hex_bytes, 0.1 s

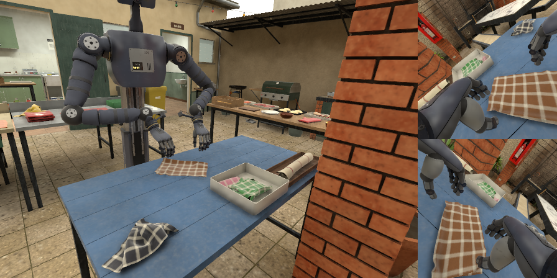R -199 425 1010, 9 99 4, 82 -6 -57, 54, tips 15 12 124, 21 81 126, 4 81 125, -13 82 122, -28 84 109. L -43 426 1108, -7 99 -11, -51 6 86, 53, tips 15 -13 124, 21 -81 125, 4 -81 125, -13 -82 122, -28 -84 109. Base. Camera 529, 1 32 95, 100 -4 0

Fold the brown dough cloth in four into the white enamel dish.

7F083B80B81181075570080080080080080080080080080080080080080080080081681280A81381675B70D800800800800800800800800800800800800800800800800800800
